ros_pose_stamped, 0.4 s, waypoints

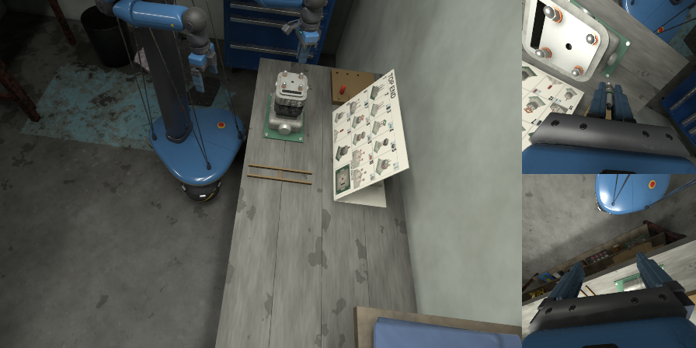R 217 -222 192, 10 0 -99, 0 100 0, 94. L 500 -1 227, 1 -6 -100, -59 81 -5, 15. Base. Camera 663 -1009 1046, -12 50 -86, 93 37 8
right_pose: {position: {x: 0.2172, y: -0.2224, z: 0.1923}, orientation: {x: 0.000, y: 0.999, z: 0.000, w: 0.052}}
right_gripper: {position: 0.0940}
left_pose: {position: {x: 0.4997, y: -0.0010, z: 0.2275}, orientation: {x: 0.309, y: -0.951, z: 0.028, w: 0.003}}
left_gripper: {position: 0.0149}
base: {forward: 0.0000, left: 0.0000, turn_left: 0.000}

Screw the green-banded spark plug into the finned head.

right_pose: {position: {x: 0.2176, y: -0.2220, z: 0.1924}, orientation: {x: 0.000, y: 0.999, z: 0.000, w: 0.051}}
left_pose: {position: {x: 0.4964, y: -0.0669, z: 0.2497}, orientation: {x: 0.521, y: -0.853, z: 0.031, w: 0.005}}
left_gripper: {position: 0.0094}
base: {forward: 0.0002, left: 0.0000, turn_left: 0.000}
